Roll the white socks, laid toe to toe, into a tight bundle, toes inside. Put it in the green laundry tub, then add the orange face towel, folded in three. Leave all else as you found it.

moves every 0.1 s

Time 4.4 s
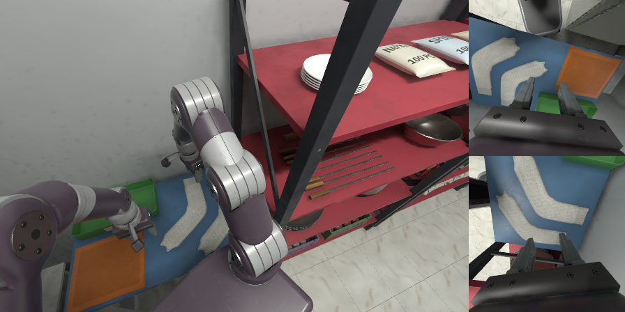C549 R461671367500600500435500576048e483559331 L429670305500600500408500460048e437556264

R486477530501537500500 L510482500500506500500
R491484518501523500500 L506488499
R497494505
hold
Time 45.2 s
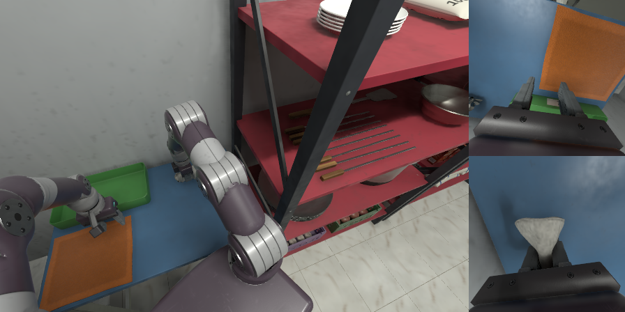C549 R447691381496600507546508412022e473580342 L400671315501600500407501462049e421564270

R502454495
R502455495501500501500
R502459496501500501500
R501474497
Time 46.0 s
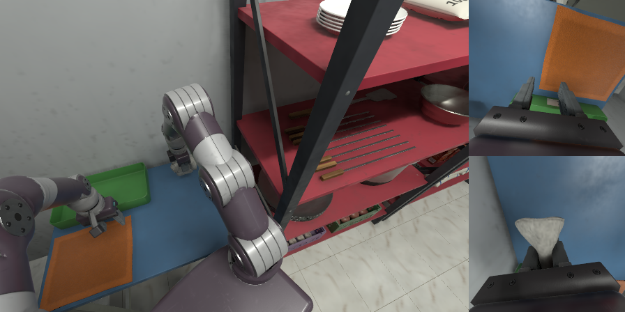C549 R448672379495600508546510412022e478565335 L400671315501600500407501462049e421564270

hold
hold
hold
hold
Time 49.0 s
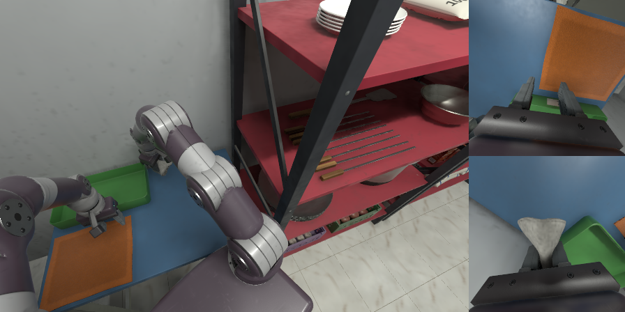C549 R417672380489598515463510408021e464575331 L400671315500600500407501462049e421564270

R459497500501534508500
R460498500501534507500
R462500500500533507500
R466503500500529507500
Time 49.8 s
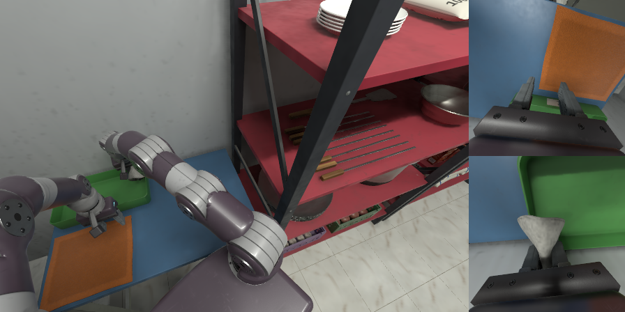C549 R392680380488597523411500455021e451598329 L400671315501600500407501462049e421564270

R498529497
R495525495
R491521494
R488518493
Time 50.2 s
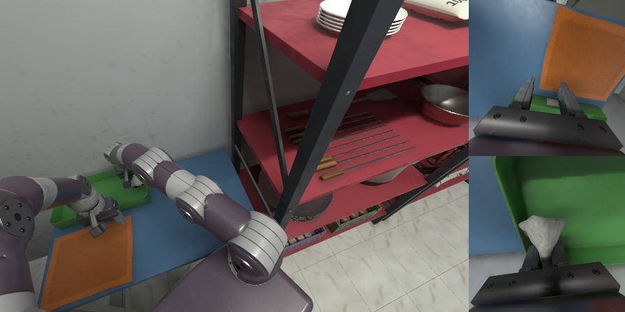C549 R390692379488597523411500455021e448610329 L400671315501600500407501462049e421564270

R488516493
R491514492501501500510
R496508494501501501505
R500504497500500501520
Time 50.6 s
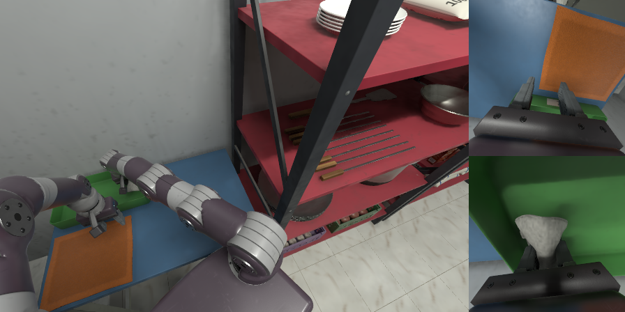C549 R385697377489596524411500455031e447621326 L400671315501600500407501462049e421564270

hold
hold
hold
R503500500500500500504
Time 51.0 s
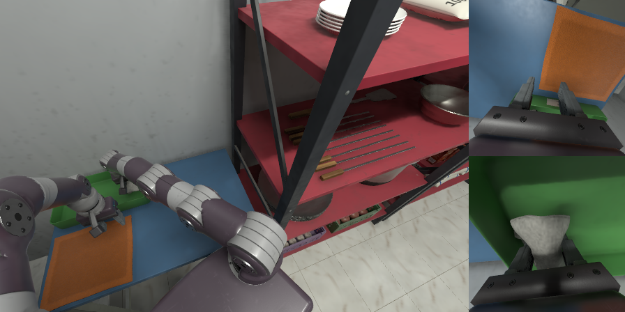C549 R385697377488596524411500455051e447622326 L400671315501600500407501462049e421564270

R502484499
R502466497499500500504
R503455495
R505455492 L502499497
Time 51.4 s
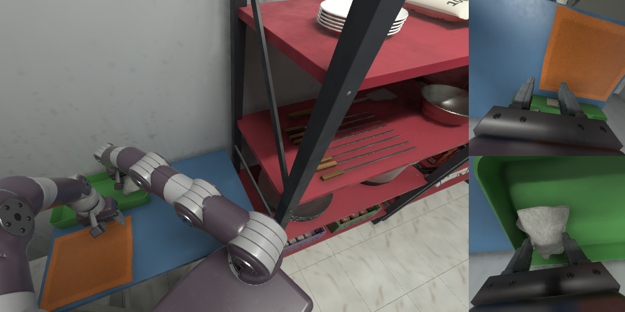C549 R385685376488597523411500455059e447607326 L400671315501600500407501462049e421564270

R509463483497502499500 L506500489500501501500
R515472473494504498500 L510502478500502502500
R521482462491505497500 L515504467499503503500
R526490453489507497496 L519505459499504503500
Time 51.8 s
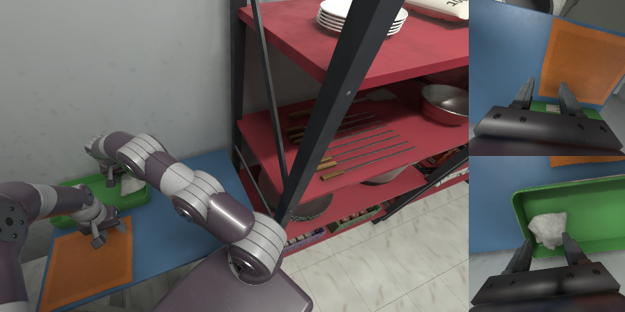C549 R391673365491598516409498460059e450588322 L404673306498600500406498465049e424560266

R527494449488508497500 L520505457499505503500
R525496449488507497497 L518507459498504502500
R515505452491505498500 L512512468498503501500
R504515455494503499496 L505517480499502501500
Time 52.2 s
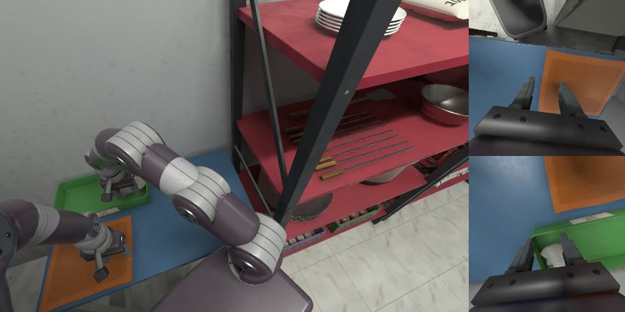C549 R399673344494600502405495469052e452576316 L410676290494600499405494470049e426556262

R495524457496501500500 L498521489
R490527461497500501500 L495521495
R493518476 L496513498
R498505492500500501500
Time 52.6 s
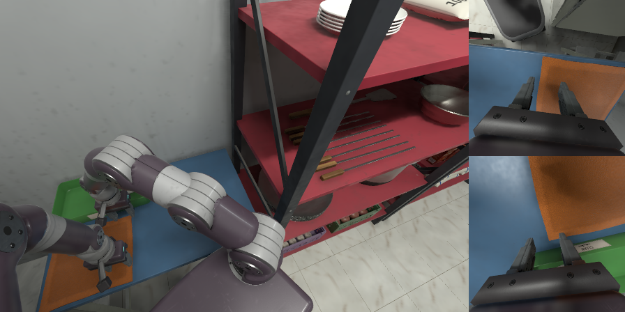C549 R397683329494600498405494470048e448580310 L409685287494600498404494471049e424562265

hold
L502499500
hold
hold
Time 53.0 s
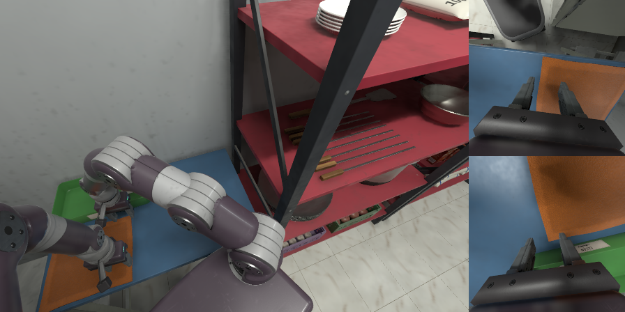C549 R396683329493600499405493471048e448579310 L409685287494600498404493471049e424562265

hold
R501500501 L501499501
hold
R501499500
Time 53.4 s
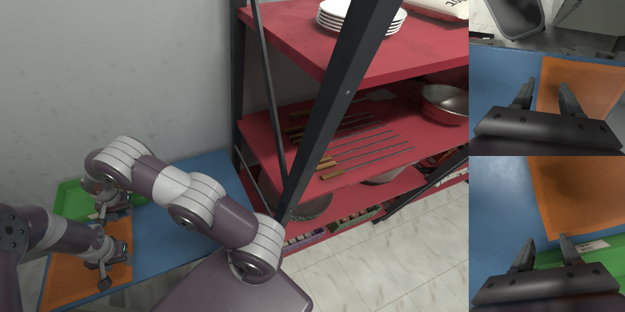C549 R396683329493600498405493471048e448580310 L409685287494600498404494471049e424562265

hold
hold
R496516498500497500500 L501516499500497500500
R492531498500494500500 L501532499500494500500
R493532499500495500500 L500532500500495500500
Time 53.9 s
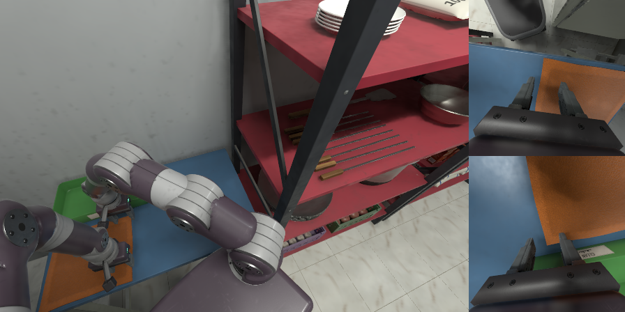C549 R394690329494600498406494466048e445586311 L409692287494600497406493467049e422568269

R497525499 L499525500
R500521498 L500520499
R501519498500500501500 L501518499
R500511499 L501511499
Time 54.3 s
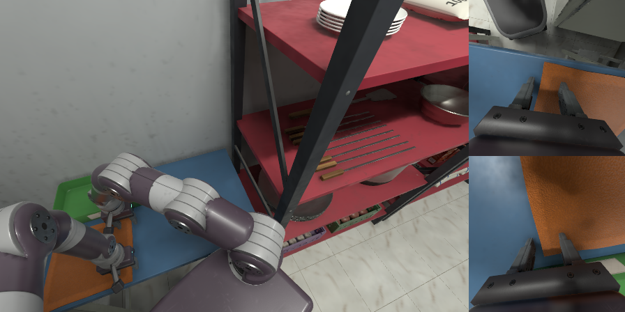C549 R393700328494600498407493465048e443594311 L409702287494600497406493465049e420577272

hold
R500504499500500500487 L500504499500500500488
hold
hold
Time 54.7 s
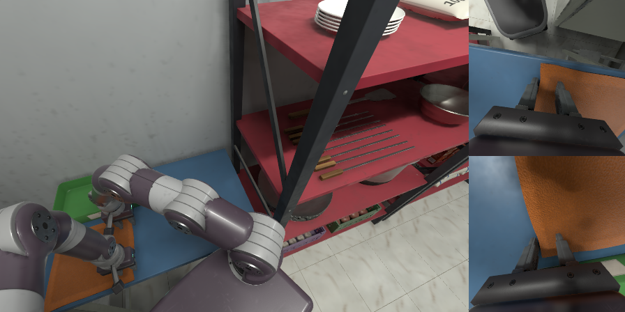C549 R392700329493600498407493465036e442595312 L408702287494600498406494465036e419577273

L499504500
R500504499500500500490 L499504500500500501490
R500504499500500500490 L498504500500500501490
R501504500500500499497 L498504499500500500497
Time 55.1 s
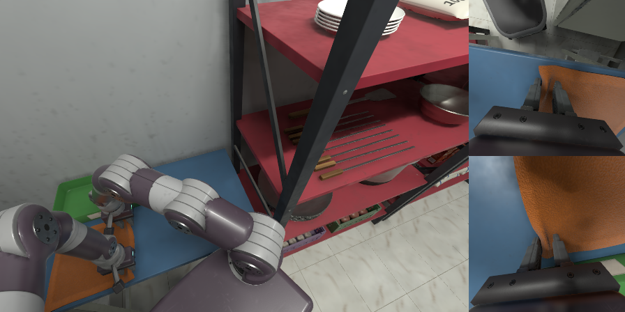C549 R392700329492600498407492465026e442595312 L408702288493600498407493465026e419577272

hold
hold
R501504499500500499508 L500504500
hold
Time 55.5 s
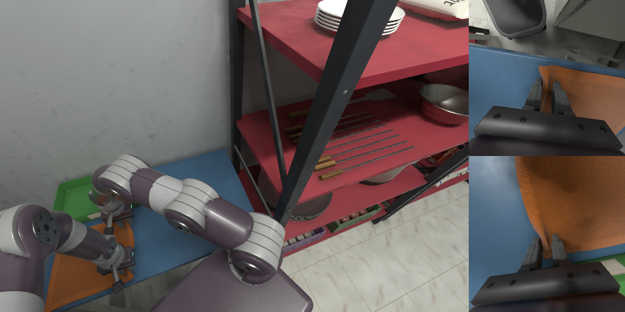C549 R392700329493600498407492465023e442595312 L408702288493600497407493465023e420577272

hold
R501504500500500499490 L499504500501500499490
R501504499500500499490
R501504499500500499490
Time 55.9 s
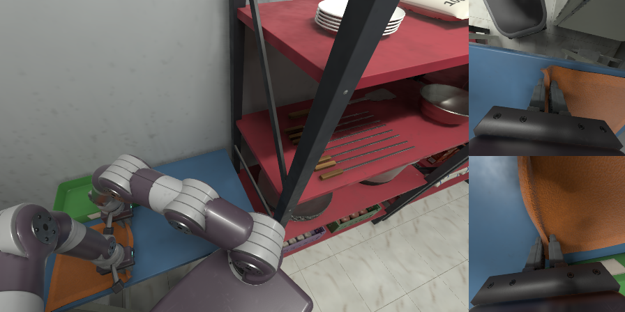C549 R392700329493600498407492465014e442595312 L408702288493600498407493465013e419577272

R502505499500500499497 L501505499500500500497
hold
hold
R503505500500500499494 L500505499500500499494
